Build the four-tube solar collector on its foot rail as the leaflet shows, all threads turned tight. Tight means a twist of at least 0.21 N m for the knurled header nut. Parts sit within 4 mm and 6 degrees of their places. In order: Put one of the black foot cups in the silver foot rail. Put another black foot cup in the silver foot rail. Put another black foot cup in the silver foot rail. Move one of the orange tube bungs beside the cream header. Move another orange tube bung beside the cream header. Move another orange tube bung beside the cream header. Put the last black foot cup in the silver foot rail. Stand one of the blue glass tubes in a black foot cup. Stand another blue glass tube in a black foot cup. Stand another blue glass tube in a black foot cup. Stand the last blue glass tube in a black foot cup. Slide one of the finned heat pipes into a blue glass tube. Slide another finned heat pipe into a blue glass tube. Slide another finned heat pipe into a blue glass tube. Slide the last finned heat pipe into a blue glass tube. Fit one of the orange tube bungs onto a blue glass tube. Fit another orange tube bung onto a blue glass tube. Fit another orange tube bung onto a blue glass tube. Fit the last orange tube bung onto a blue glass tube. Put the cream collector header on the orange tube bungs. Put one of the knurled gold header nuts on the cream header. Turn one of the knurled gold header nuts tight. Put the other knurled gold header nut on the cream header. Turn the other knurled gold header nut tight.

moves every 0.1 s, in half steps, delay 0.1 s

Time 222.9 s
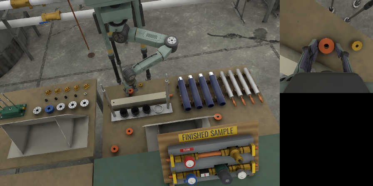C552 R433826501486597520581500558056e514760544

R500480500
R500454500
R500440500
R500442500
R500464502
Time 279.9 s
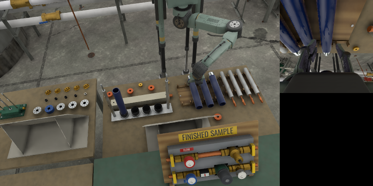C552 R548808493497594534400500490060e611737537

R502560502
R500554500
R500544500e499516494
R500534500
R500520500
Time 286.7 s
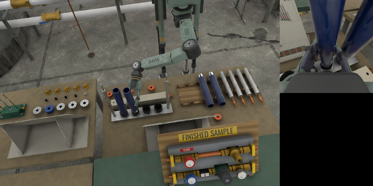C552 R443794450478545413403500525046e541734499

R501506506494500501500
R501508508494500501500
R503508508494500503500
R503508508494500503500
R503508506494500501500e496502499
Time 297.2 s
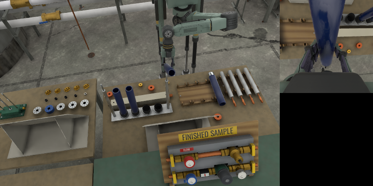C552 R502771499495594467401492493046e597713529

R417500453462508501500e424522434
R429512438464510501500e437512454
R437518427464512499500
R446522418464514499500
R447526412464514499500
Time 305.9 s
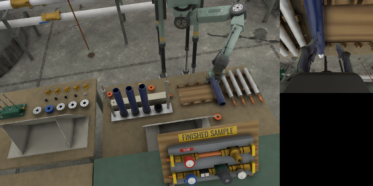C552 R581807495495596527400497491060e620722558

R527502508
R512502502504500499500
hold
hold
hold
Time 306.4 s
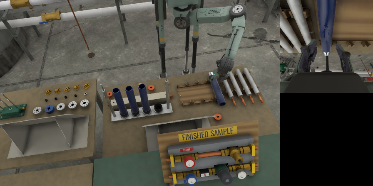C552 R586807497496594534401499490060e619723557

R500526500500500498500
R500552500
R500562500e502528488
R500554500
R500544500
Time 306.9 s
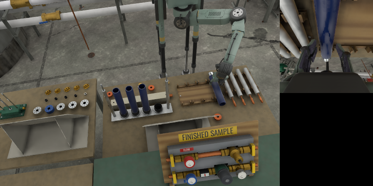C552 R586817497497594534401500490060e620728555

R500536500
R500520500
hold
hold
R500500500500500500476
hold
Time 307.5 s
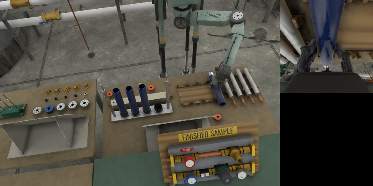C552 R586823497497594534401500490060e620732554

hold
hold
hold
hold
hold
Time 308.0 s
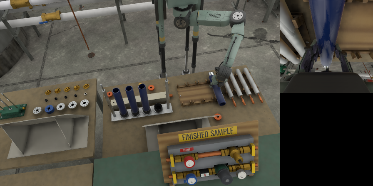C552 R586823497497594534401500490046e620732554

hold
hold
hold
R500466500
R496430497e497458510
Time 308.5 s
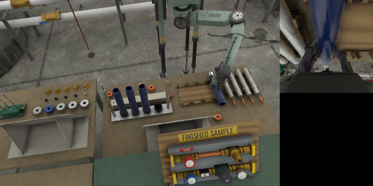C552 R586823497497594534401500490046e620732554

R485404494494502499500e494440515
R469400490490504501500e494442517
R450410483482504500500e492448515
R432422479476506501500e491460509
R418432477474508501500e499490506
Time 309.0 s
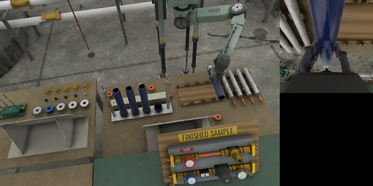C552 R580802495498596527400500492046e619719557

R414434477474506501500e498496498
R412440482474504501500e493486493
R406444492474506501500e491488489
R405452504476504501500e492500483
R402456511478502501500e487494476
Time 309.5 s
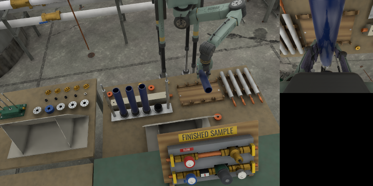C552 R558785490499600503400499498046e617715557

R399460519480502499500e483498463
R398464527482502500500e478502455
R402468527484502500500e470496450
R404468528484502500500e464502439
R402468528484500500500e452492433
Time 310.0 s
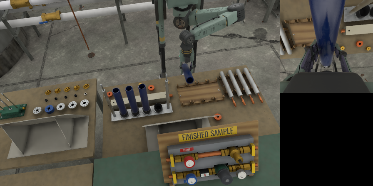C552 R532775495500599485400500499046e611714547

R398468527484500500500e441490426
R396468523482502500500e427486422
R397472515478502499500e416494416
R400480497472502500500e411494422
R408492478466504502500e411488438
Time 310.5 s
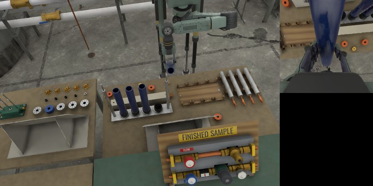C552 R505767501501595469400501500046e595711527

R425504456464504501500e426508446
R442516438461504503500e443522456
R462528422461504503500e465520473
R475534412459504503500e478514483
R486536407461504503500e489518489
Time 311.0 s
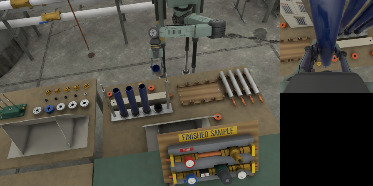C552 R487769489499580440400500502046e577713514

R493540402462504501500e494524487
R497542403462506501500e494530487
R497544403462506501500e490534485
R498544419469504502500e490538485
R500544437476502501500e492540485
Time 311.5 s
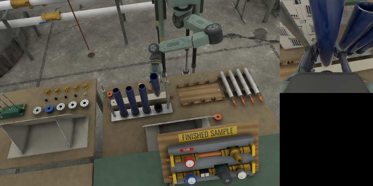C552 R483780464495555416400500506046e573720510

R503542464486502500500e493534489
R504536486
R506522497
R504510499
hold
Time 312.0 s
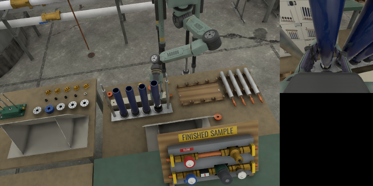C552 R483789456493545411400500508046e571727507

hold
hold
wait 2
R502502500
R502506500
R500508500500498502500
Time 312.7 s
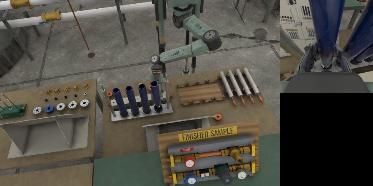C552 R483790456493545411400500508046e571728507

R500508500
R500508500
R500508500
R500508500
R500508498
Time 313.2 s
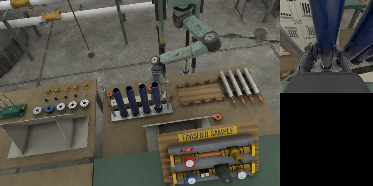C552 R483792456494545411400500507046e571730506

R501506496
R499504496
R499502496
hold
R500502500498500500500e494496499
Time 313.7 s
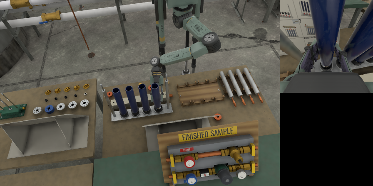C552 R483794454494545411400500507046e571731506

R501506504494500499500
R501506508494500499500
R499506508494500501500
R499508508494500501500
R501508508492500501500
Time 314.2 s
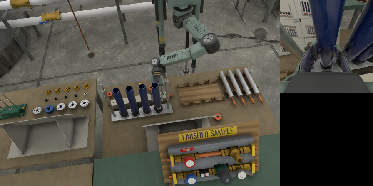C552 R483795456494541409400500507046e569732505

R501508508
R501508506494500499500
R499508506494500499500
R499508506494500501500
R499510504496500501500
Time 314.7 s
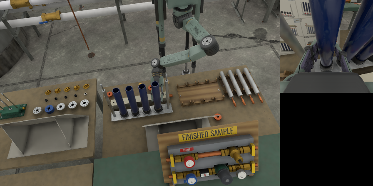C552 R483798458493536407400500507046e568736505

R500510502
R500512502e494502497
R500508500
hold
hold
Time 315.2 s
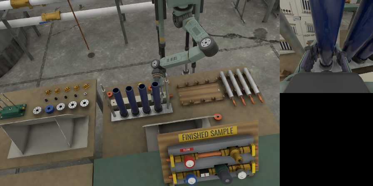C552 R483800458493534406400500507046e567737504

R502502500500500500511
hold
hold
hold
hold
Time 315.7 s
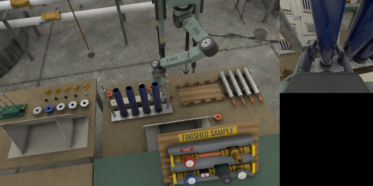C552 R483800458493534406400500507057e567737504

R500494516
R502484545
R504478561e500490500
R504478561e492490499
R502484543
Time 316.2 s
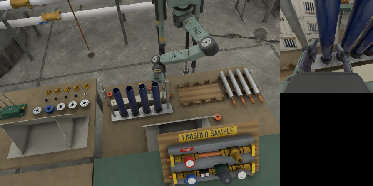C552 R484797467493534406400500507057e567737504

R502494518
hold
R500500500
R500500500500500500477
R520508503506496497500
R549522508515490494500e533500512
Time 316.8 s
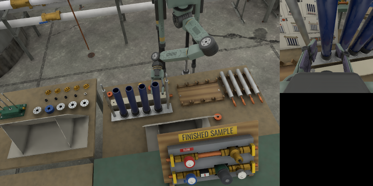C552 R484796471493534406400500507057e567736504

R579532510523486491500e553492523
R596536508530484490500e570484533
R606534506534484490500e583476545
R611532502535486494500e589470558
R609526498535488496500e594466569
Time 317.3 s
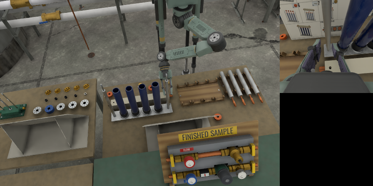C552 R504803473507554416400507496034e582733511

R610522492534490498500e591464578
R610516488534492502500e585460588
R607510484531496506500e577456593
R607508482533498508500e561456591
R608508478533498508500e550458583
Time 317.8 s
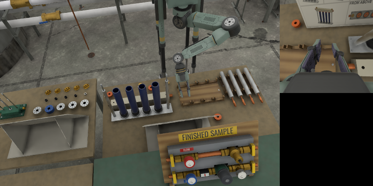C552 R533809471512576437401508491034e605723532

R608504476531498510500e546486577
R608504476531498510500e538508561
R608506478531500508500
R608508478529500506500
R608508478528500506500
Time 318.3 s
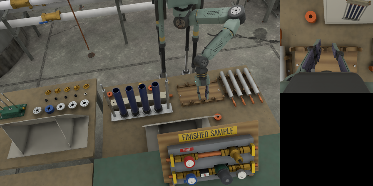C552 R562810465506592461400503491034e615720550

R608508478528500506500
R608508476526500503500e501522490
R608510476524498501500e496522481
R606510478524498501500e493526475
R602510479522500503500e490530468
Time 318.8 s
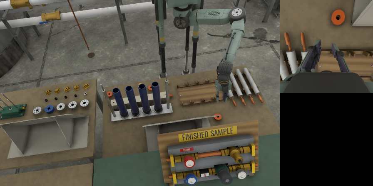C552 R590812459502599484400500490034e617725550

R587508481520500503500e486528466
R564506486514500500500e486518470
R539504491508500497500
hold
R504500499
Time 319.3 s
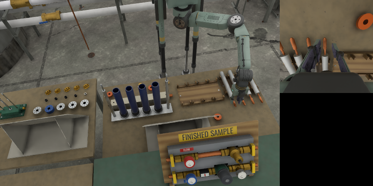C552 R610814455500600500400499490034e614731543

hold
hold
hold
R500522500
R500542500
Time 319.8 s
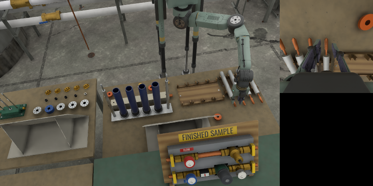C552 R610814454501600500400501490034e614731543

R500554500
R502546500
R500538500
R500528500e499512496
Re498500498
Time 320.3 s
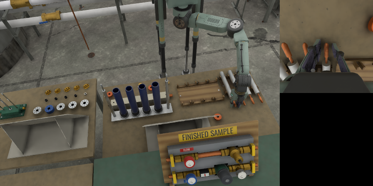C552 R610826454500600500400500490034e614738541

R500504500
R500500500
R500500500500500502466
hold
hold
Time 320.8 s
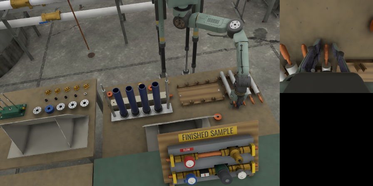C552 R610827454500600499400500490032e614739541

hold
hold
hold
hold
hold
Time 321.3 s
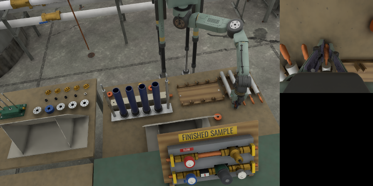C552 R610827454500600499400500490012e614739541

hold
hold
R499474504488500498500
R499446508476500497500
R500422514466498496500e536444581
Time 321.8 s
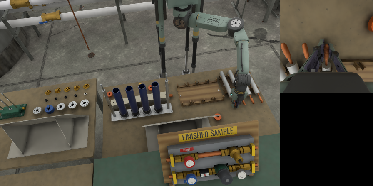C552 R610824455501600494400500490012e615737543

R500416518464500497500e532444591
R497416524464500497500e526448594
R496416530464500497500e521454602
R495418536464500497500e515460605
R497420540464500497500e510468608
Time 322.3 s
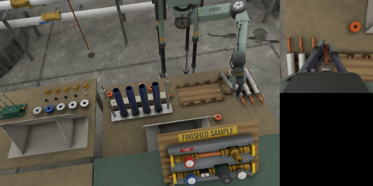C552 R610802461505592461401501490012e623723568

R496420546464500497500e503470613
R496420548464502497500e497480615
R494414548466502498500e490484610
R494406546470500498500e484484605
R487402539476500499500e487502587
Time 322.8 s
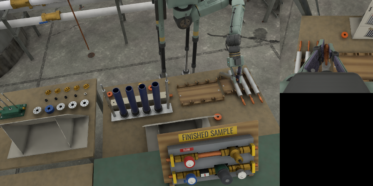C552 R608780473507574433401500490012e623717598

R478402529480502499500e489516565
R456412512486502500500
R432422495492500499500
R414436483496500499500e503482462
R408442478e511494447
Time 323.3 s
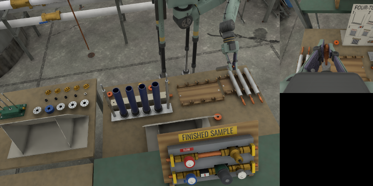C552 R597757477508564423401500490012e620715611

R410446476498502502500e508490439
R408446476e510494427
R406444478496502499500e504492422
R404444479e504498410
R408446480496502501500e495490413
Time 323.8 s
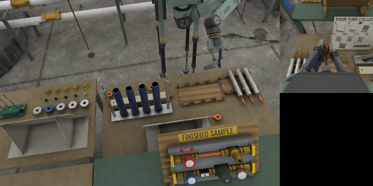C552 R573742471507562422400500491012e622712594

R406446480496504503500e492496406
R408446482496504503500e486492409
R403446483494506503500e480498403
R403448483494506503500e474492406
R403450485494506503500e468496403
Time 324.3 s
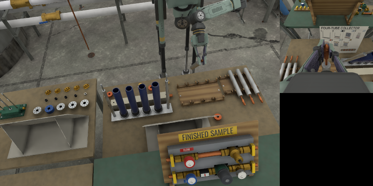C552 R548728467503558419400497494012e619711570

R401448487491508505500e462494408
R403450487491508505500e458502408
R403448487491508505500e451492415
R403450487491510507500e446494418
R398448491489510507500e442494422
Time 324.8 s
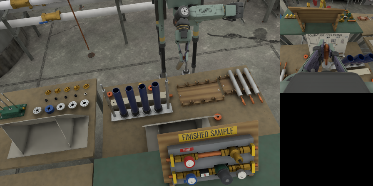C552 R522715463495552415400492501012e609709546

R402452491489510507500e436506419
R400450491489510507500e429504422
R401450489491510507500e428494434
R400450491491510507500e423498438
R402452491489510507500e422498446
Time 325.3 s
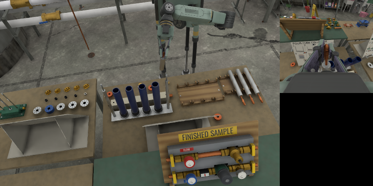C552 R496702460484544412401487511012e591708526

R403452489489510507500e420500449
R398450491489512507500e416504451
R396452491487512506500e417500459
R401458487485510504500e416508463
R399462487482510502500e415506469
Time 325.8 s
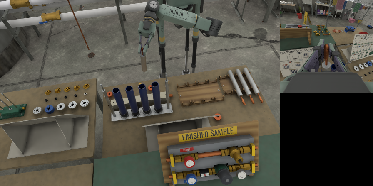C552 R470689457474534409404484521012e570708513

R395466486480512501500e413514471
R395470484476512499500e417518475
R393474482474512497500e420512481
R395478482472512496500e432500493
R395478482470512496500e436496498
